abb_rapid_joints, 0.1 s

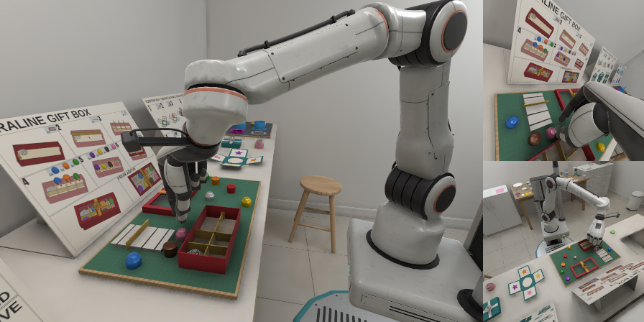R joints -45 15 96 -66 82 73, 564 301 82, 3 -4 -100, 81 -59 5, 0, tips 21 51 176, 23 81 178, 9 62 106, -14 57 94, -30 56 84. Torso joints 323. Base. Camera 280 673 358, 34 -88 -33, -93 -37 3
MoveAbsJ [-44.7,15.0,95.7,-66.2,81.8,72.8], vmax, fine, tool0;
g_MoveTo 0.0;
Set_thumb [21.5,51.1,176.1];
Set_index [22.6,81.4,177.8];
Set_middle [8.9,61.9,105.5];
Set_ring [-13.8,56.8,93.7];
Set_little [-30.4,55.7,84.2];
Set_torso [323.2];
Set_base [0.0,0.0,0.0];

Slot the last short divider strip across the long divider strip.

MoveAbsJ [-42.5,13.8,97.2,-63.1,72.0,68.2], vmax, fine, tool0;
Set_thumb [21.6,50.9,176.1];
Set_index [22.3,82.0,177.9];
Set_middle [8.9,61.8,105.5];
Set_ring [-13.8,56.9,93.9];
Set_little [-30.2,55.7,84.2];
Set_base [-0.2,0.0,0.0];
